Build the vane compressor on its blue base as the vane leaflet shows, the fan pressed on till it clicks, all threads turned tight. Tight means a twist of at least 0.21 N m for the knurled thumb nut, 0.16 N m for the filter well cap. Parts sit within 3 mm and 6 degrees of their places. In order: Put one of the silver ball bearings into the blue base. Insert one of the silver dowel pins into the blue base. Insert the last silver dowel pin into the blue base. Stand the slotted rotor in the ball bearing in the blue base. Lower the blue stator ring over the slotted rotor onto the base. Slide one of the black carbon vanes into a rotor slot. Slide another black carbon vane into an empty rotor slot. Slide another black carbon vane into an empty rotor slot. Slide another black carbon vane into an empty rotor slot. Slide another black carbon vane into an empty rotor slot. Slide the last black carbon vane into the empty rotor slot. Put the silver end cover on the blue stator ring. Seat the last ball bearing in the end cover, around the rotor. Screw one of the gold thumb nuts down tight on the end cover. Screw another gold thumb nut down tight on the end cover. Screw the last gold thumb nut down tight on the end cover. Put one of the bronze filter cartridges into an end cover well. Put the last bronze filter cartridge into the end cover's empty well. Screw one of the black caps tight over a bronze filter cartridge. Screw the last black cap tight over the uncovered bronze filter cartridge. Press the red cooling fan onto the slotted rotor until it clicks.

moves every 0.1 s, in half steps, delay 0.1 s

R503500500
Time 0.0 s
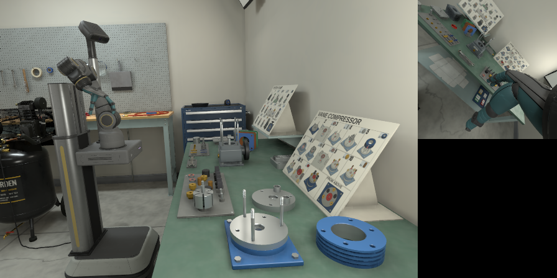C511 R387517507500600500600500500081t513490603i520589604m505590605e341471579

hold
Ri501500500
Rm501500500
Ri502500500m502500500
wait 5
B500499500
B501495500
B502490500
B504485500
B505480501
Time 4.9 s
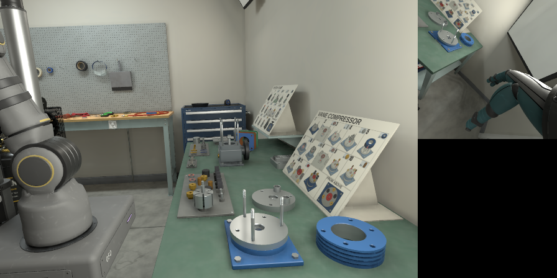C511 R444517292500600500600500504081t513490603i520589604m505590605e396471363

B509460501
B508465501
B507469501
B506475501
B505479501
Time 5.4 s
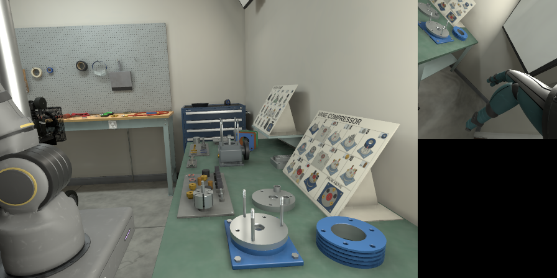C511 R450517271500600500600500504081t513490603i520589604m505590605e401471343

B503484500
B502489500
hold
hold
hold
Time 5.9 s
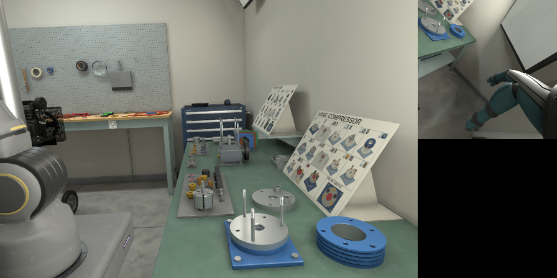C511 R451517265500600500600500504081t513490603i520589604m505590605e403471336

hold
hold
hold
R514496505501498501500
R542490520502494504500
R582480542503486511500e524494498
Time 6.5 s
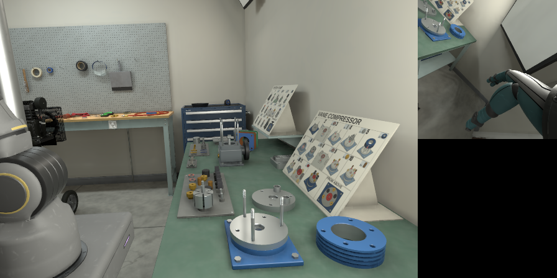C511 R452517266500600500600500505081t513490603i520589604m505590605e403471336

R625472575505478518500e537492499
R661466615505472524500e550490500
R685466662504466531500e564488508
R695468716501462534500e573488517
R684478771498458540500e579490528
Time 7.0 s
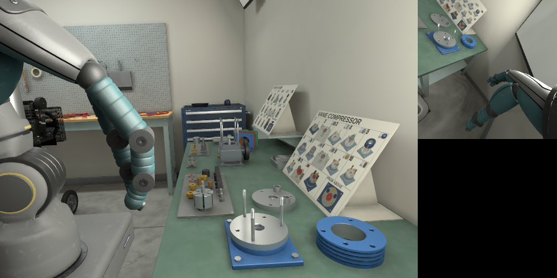C511 R480511287484599501596515522081t513490603i520589604m505590605e411470336

R657490820493456540500
R621508863484456537500
R598534899472456521500
R587568931470456491500
R568600948481452465500
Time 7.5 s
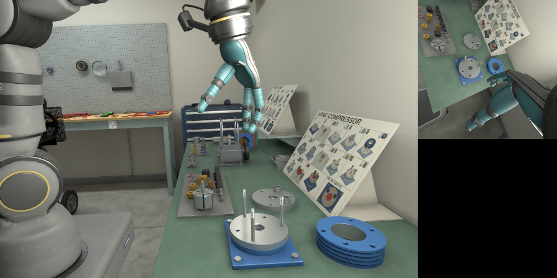C511 R509511355463591481579542546081t513490603i520589604m505590605e428468346

R521620951502448452500
R459626935521446454500
R395620900537448464500
R352610845543452478500e501552606
R334592779545460490500e492546584
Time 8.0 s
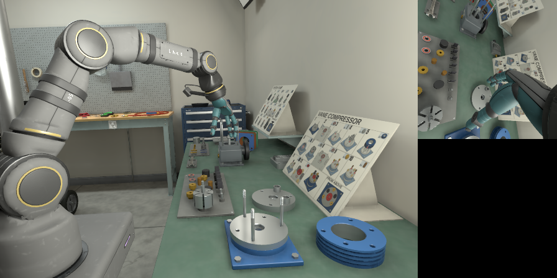C511 R507535444497597478566519573081t513490603i520589604m505590605e441477374

R344572708540468499500e490538562
R378548640530476503500
R424528580520486502500
hold
R492502509506498500500
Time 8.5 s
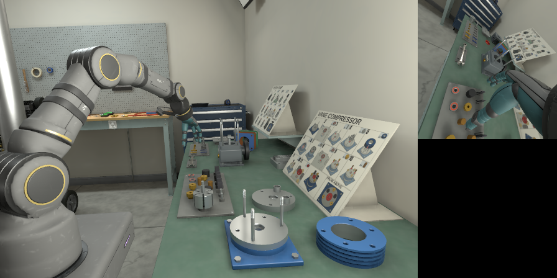C511 R481548481500600498551501586081t513490603i520589604m505590605e439485387

hold
hold
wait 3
R504498496
R504496496
hold
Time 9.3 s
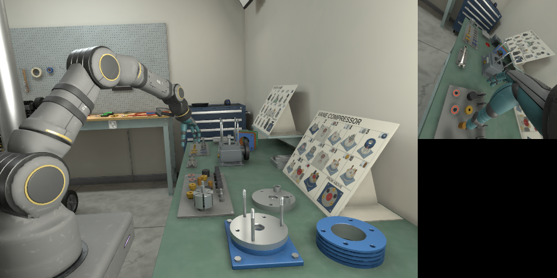C511 R480548482500600500550500586081t513490603i520589604m505590605e439485387

hold
hold
R500520497t500502501i500495501m500498500
R500542497t500507501i500490501m500492500
R500568497t500512501i500486501m500488500
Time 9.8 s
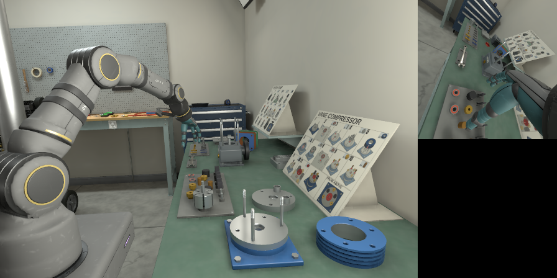C511 R481549482500600500550500586081t513490603i520586605m505589605e439485387

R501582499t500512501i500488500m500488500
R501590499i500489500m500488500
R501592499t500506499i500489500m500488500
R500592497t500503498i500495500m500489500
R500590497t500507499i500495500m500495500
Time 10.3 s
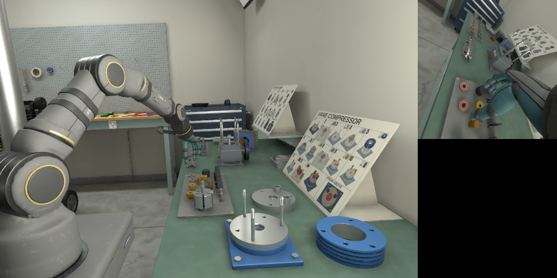C511 R481567482500600500550500586052t513504605i520568606m505570605e440489391

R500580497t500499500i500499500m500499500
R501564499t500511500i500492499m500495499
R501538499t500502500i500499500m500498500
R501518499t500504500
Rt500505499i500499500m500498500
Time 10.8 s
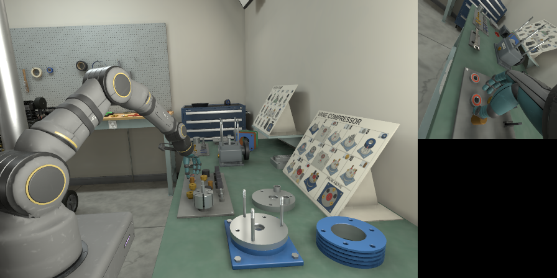C511 R481581482500600500550500586039t513512605i520562605m505564605e442494396

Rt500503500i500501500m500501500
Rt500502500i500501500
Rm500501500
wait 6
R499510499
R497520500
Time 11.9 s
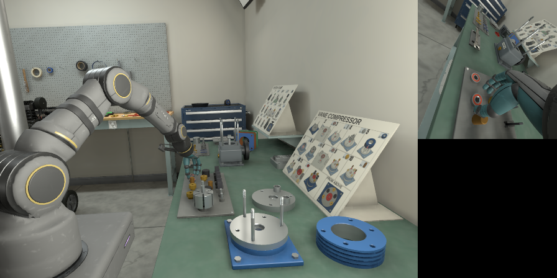C511 R481581482500600500550500586038t513514605i520564605m505565605e442495396

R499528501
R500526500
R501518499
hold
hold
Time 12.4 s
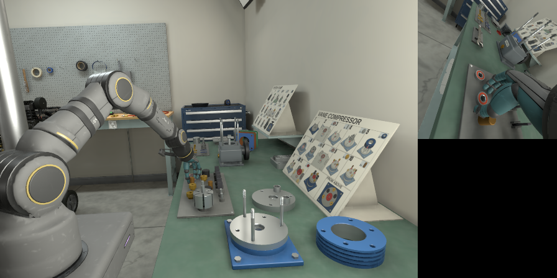C511 R480586482500600500550500586038t513514605i520564605m505565605e442497397

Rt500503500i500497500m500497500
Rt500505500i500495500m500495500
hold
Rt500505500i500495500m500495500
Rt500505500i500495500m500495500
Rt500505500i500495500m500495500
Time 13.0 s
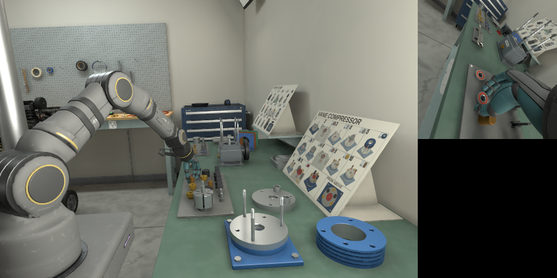C511 R480586482500600500550500586030t513516605i520559605m505559605e442497398

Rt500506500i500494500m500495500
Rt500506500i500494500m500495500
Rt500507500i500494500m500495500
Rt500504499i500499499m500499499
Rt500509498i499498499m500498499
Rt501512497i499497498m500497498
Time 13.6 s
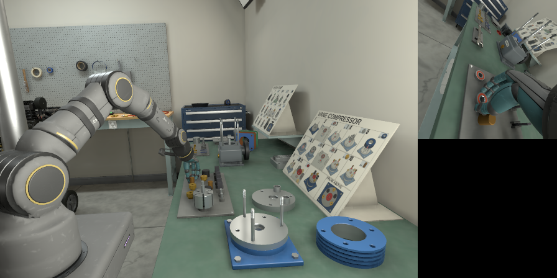C511 R480585482500600500550500586023t513517605i520553606m505554605e442497398

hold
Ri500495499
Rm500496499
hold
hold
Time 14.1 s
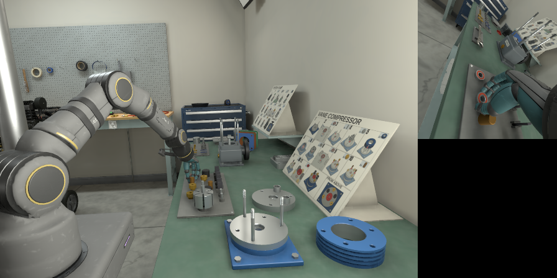C511 R480586482500600500550500586022t513519605i520553605m505554605e442497398

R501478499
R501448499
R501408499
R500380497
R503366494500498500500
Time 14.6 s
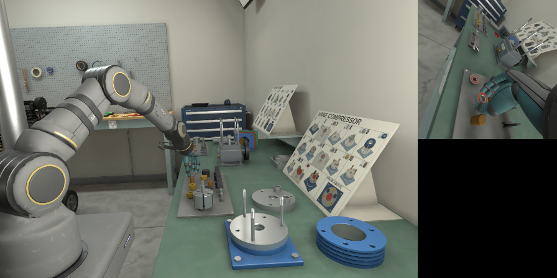C511 R480577482500600500550500586022t513519605i521553606m505554605e441494395

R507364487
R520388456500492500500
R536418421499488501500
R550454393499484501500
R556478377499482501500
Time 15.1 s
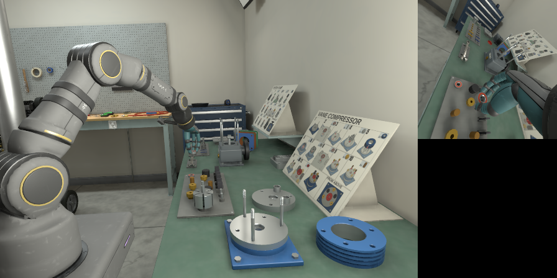C511 R484554474500600500546500589022t513519605i521553606m505554605e441483384

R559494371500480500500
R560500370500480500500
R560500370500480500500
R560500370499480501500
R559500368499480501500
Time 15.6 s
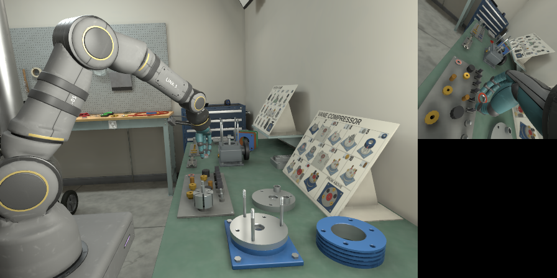C511 R495552451501600500535500594022t513519605i521553606m505554605e446476366

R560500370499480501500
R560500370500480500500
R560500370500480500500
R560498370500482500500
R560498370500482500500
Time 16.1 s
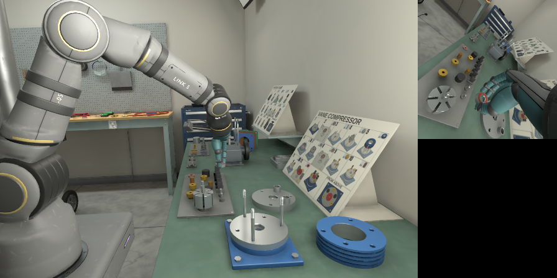C511 R508552422500600500520500598022t513519605i521553606m505554605e448474354

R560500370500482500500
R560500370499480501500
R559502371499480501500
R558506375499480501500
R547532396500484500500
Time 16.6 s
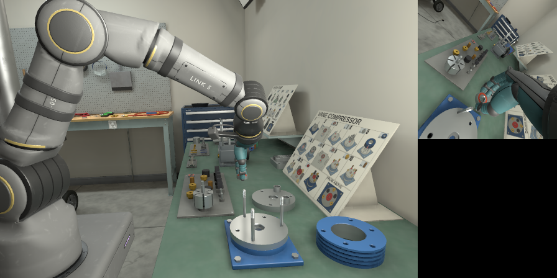C511 R521552395500600500506500600022t513519605i521553606m505554605e453476346

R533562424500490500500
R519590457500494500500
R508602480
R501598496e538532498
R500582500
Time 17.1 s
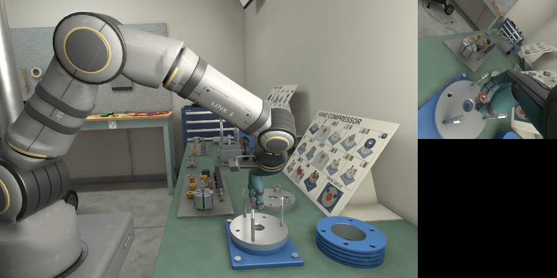C511 R526565383500600500500500600022t513519605i521553606m505554605e462483340

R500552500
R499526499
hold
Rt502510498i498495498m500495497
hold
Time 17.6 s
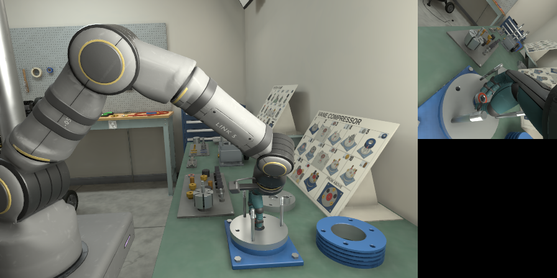C511 R526576383500600500500500600022t513519605i521553606m505554605e466486339

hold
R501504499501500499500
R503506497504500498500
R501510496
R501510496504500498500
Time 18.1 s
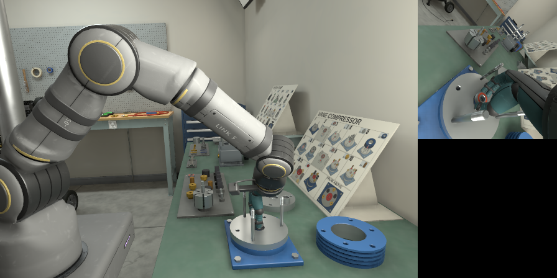C511 R526577383501600501500499600022t514519605i519553605m506553604e466487339

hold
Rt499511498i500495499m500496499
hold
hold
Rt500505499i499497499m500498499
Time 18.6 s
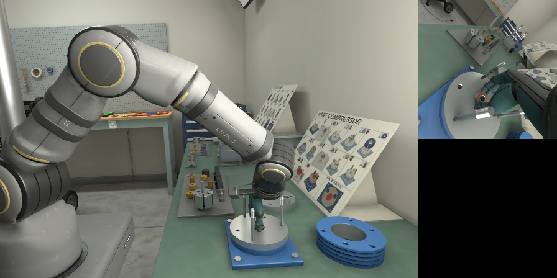C511 R526578382501600502500498600022t514519605i520553605m506554605e467487338

Rt500499500i499500500m500499500
Ri499501500m500500499
Rt500498500i500502500m500501500
Rt500498500i500502500m500502500
Rt500496500i500503500m500503500
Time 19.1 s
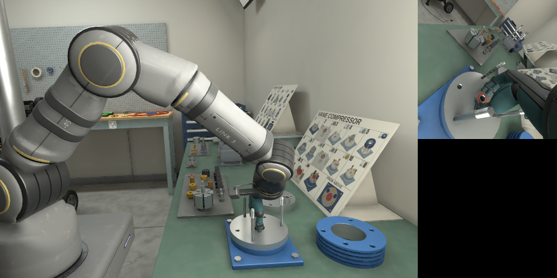C511 R526578382501600502500498600025t514518605i520556606m506555605e467487338

Rt500495500m500503500
hold
Rt500496500
Rt500496500
R501498499
R501494499499500501500
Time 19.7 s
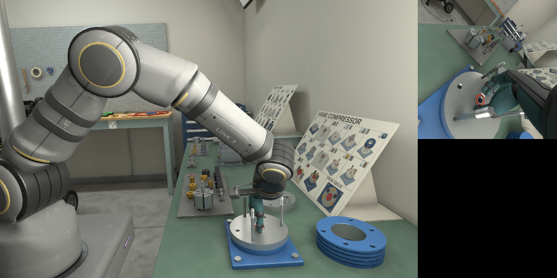C511 R526578382501600502500498600031t514514604i520558606m506558605e467487338

R500490497496500502500t499507500i500494500m499495500
R500488497t499514500
R500490497496500502500i500494500
R500494497499500501500t499512500i500495499m500495500
Rt500504500
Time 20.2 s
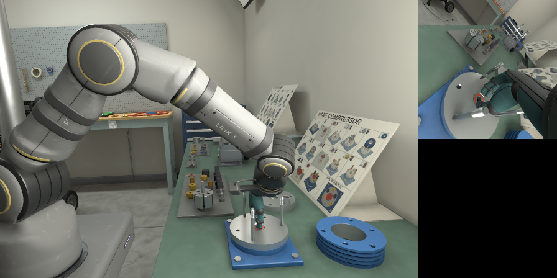C511 R527576382500600500500500600016t513524605i520552606m505553605e466486339

R500506500t500504500m500496500
R500510500t500503499i500497500m500499500
R500514500t500502500i500499500m500499500
R501512499t500503499m500499500
Rt500501500i500501500
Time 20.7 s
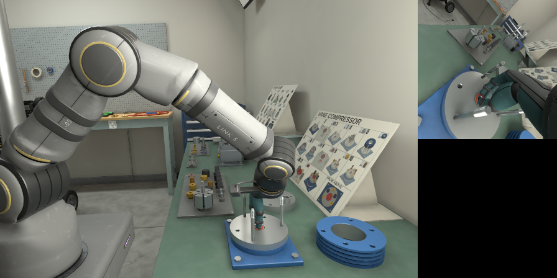C511 R527577382500600500500500600007t513529604i520548605m505550605e467487339

hold
Rt500499500
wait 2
R500492500t499499501
R499484499m500501500
R499482499t500501500i500499500m500499500
Rt500501500i500500501m500501500
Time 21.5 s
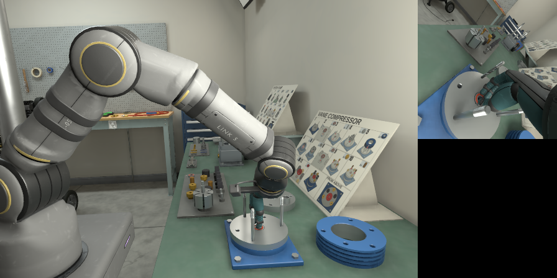C511 R527577382500600500500500600007t512529605i520549605m505549605e467487339

R500496500
Rt500499500m500501500
Ri500500499
Ri500500499
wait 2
Rt500496501i500506502m500497498
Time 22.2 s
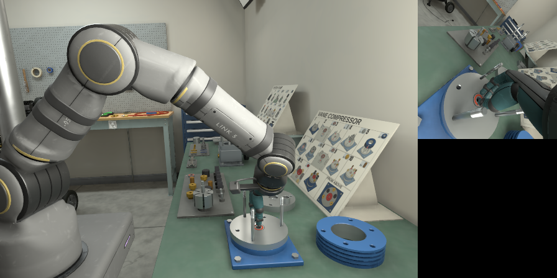C511 R527576382500600500500500600007t512529604i520549605m505549605e466486339

Rt500485502i499516503m499489488
Rt500473502i497529502m499485472
Rt501469500i495529499m500490463
Rt501475498i496522497m501498470
Rt500483496i495514496
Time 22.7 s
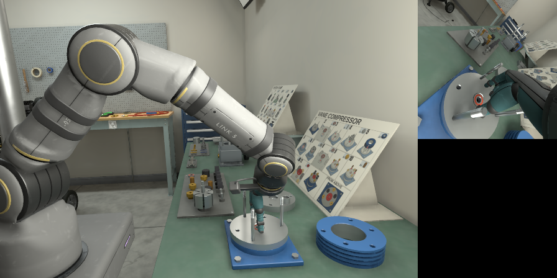C511 R527576382500600500500500600035t513507607i517575608m504535579e466486339

hold
Rm500500498
R500496500
R500474500
R499448504500498500500
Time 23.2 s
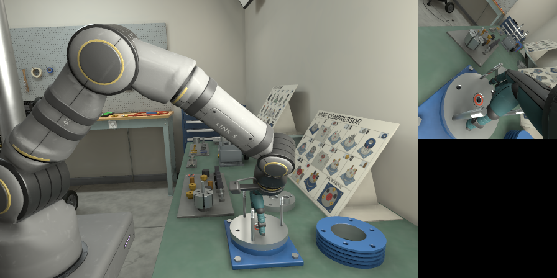C511 R527576382500600500500500600060t513490603i513589604m505537563e466486339

R492420520500494500500
R485406541500488500500t500508502i500497501
R476410568500480500500t500514501i500492501
R468426589500474500500t500516501i500489501
R462450604501470501500t500513500i500488500
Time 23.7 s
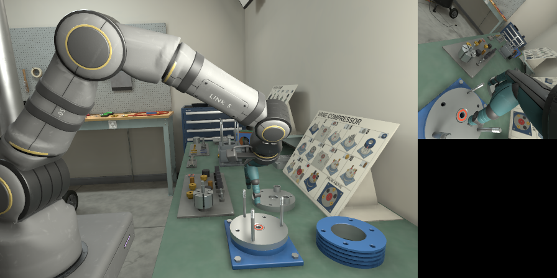C511 R525561387500600500494500600053t513496604i513586605m505537562e461481342

R459468613501468501500t500512500i500488500
R458484617500466500500t500514500i500487500
R458494620500466500500t500514500i500487500
R458506620500466500500t500511500i500488500
R458518617501468501500t500508500i500489500
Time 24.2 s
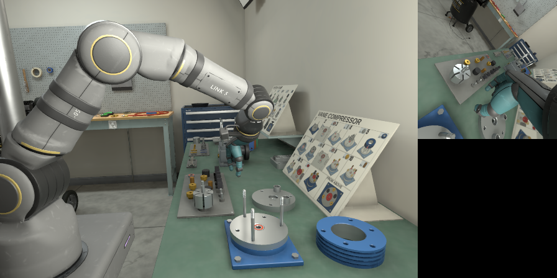C511 R515554413500600499469501595020t512518604i513564605m505536562e462482350

R462538604501470501500t500501500i500496500
R467556587501476499500
R476576563501482499500t500499500i500499500
R483586544501488499500t501504499i501495499m500500499
R491582524t500502500i500498500m500500501
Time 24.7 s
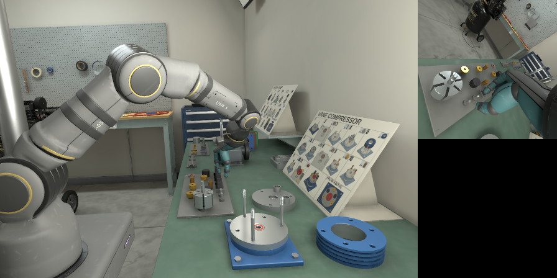C511 R508564433500600500452500588013t512521605i513558605m505536562e469490360

R496570513t500502500i500498500m500500501
R499544501t500505499i500496499m500500499
R500522497t501500500i499500500m500501500
R500506497t500504499i500496499m500500499
Rt500498501i500501501m500500501
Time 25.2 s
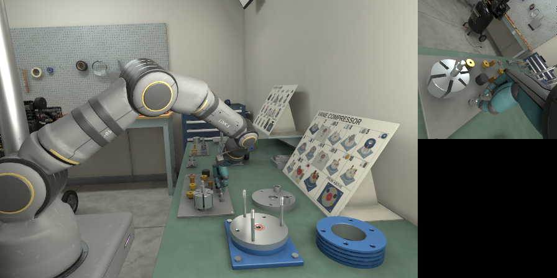C511 R507576435500600500451500587007t513526604i513554605m505537562e473496363

R501498499500498500500t500502500i501498500m500499500
R501498499t500498501i500501501m500500501
hold
Ri499501500
R500506500
R501518499
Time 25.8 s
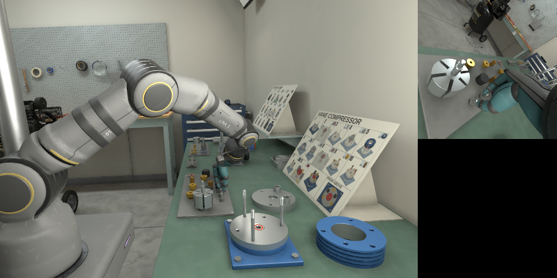C511 R508576435500600500450500586008t513525605i513554606m505536562e473497363

R501530499
R501534499
R500528497
hold
hold
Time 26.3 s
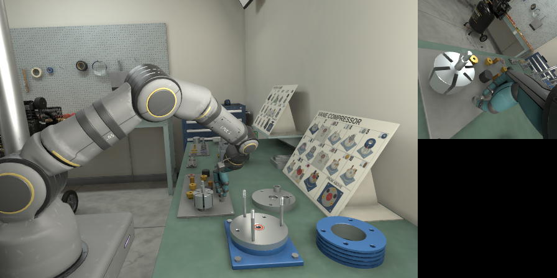C511 R508581435500600500450500586008t513525605i513554605m505536563e475499364

hold
Rt500504500i500498500
Rt500506500i501496500
hold
Rt500506500i501495500
Rt500505500i500496500
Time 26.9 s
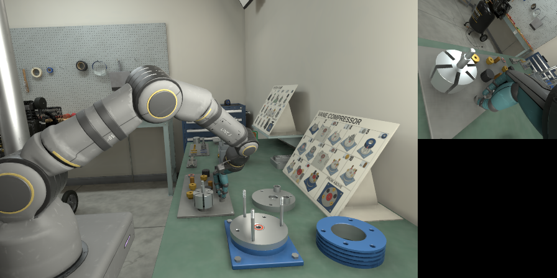C511 R508582435500600500450500586002t513529605i513551605m505536563e475500364

Rt500505500i500496500
Rt500503499i500498499m500500499
Rt500504498i500497498m500500498
Rm500500497
hold
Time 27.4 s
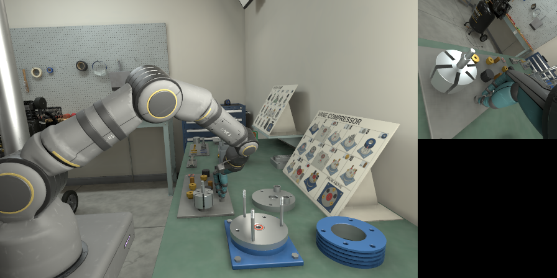C511 R508582435500600500450500586000t513532605i513549606m505537562e475500364

Rt500503499m500500498
hold
hold
R501476499
R503452494501504501500
R512424478501512501500
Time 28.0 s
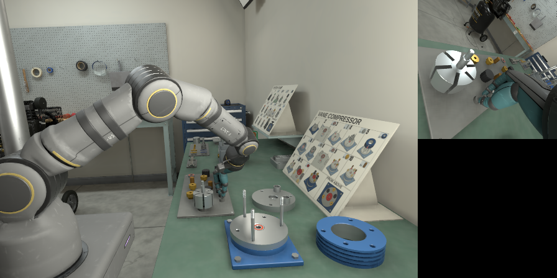C511 R508581435500600500450500587000t513532604i513549605m505537559e475499364

R526414456500524500500
R542422430500538500500
R554442408500548500500
R562466394500554500500
R565484388499558501500
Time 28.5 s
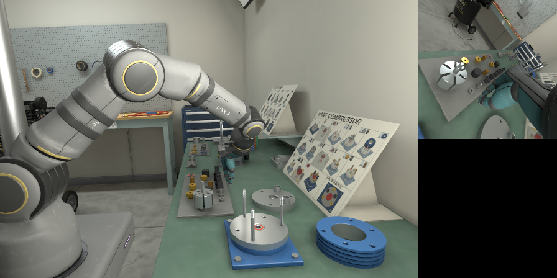C511 R515566423500600500470500596000t513532604i513549605m505537559e469489356

R566494387499560501500e474472461
R566500387499560501500
R565508391500558500500
R558522401500552500500
R542538427500538500500
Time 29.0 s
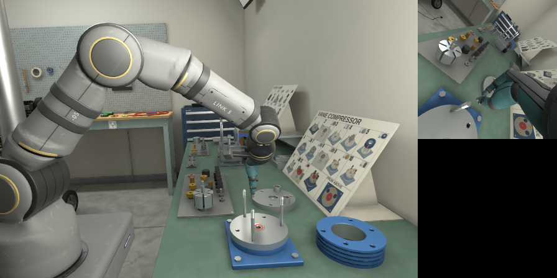C511 R529565400500600500512500599000t513532604i513549605m505537559e464484347

R524548457499522499500
R511538483499510499500
R503522494
hold
hold
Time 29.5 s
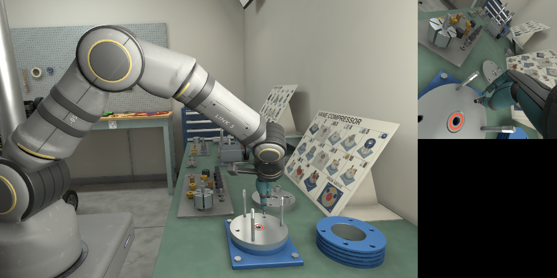C511 R533573393500600500526500597000t513532604i513549605m505537559e466485344

hold
R500504500497500500500
R499508499
R500514497497500500500
R500516497
R501518499
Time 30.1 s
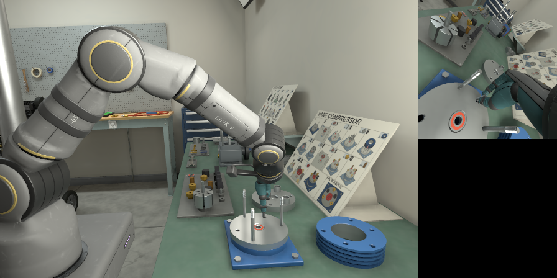C511 R533574393500600498526502597000t513532604i513549605m505537559e466486345

R500520500
hold
hold
hold
hold
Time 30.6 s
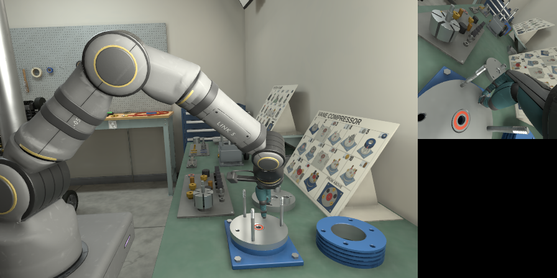C511 R533577393500600498526502597000t513532604i513549605m505537559e467487344

Rt500502500i500499500
Rt501500500i500499500
Rt500499500i500501500
Rt500498500i500502500
Rt500498500i500503500
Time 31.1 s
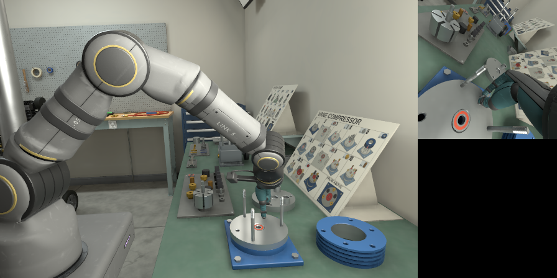C511 R533577393500600498526502597000t513531605i513550605m505537559e467487344

Rt500497500i500503500
Rt500494500i500503500m500500501
Rm500500502
hold
Rm500500502
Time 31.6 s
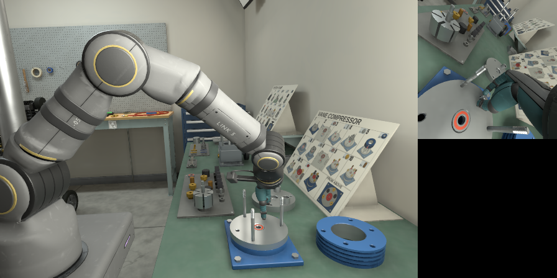C511 R533577393500600498526502597007t513525605i513554605m505537560e467487344

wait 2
R501470499
R499440501
R492414517500510500500
R478410540500524500500
R462434575500544500500
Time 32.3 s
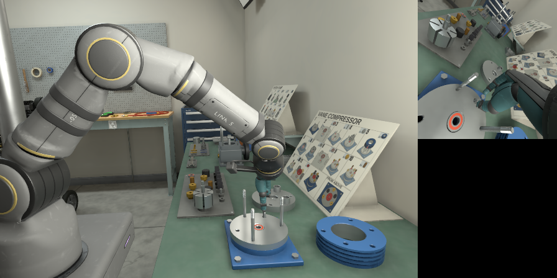C511 R532570393500600498527502596008t513524605i513554605m505537562e464484345

R449464600500560500500
R442488616501570501500
R441498617501572499500
R441498615501570499500
R443498612503566497500
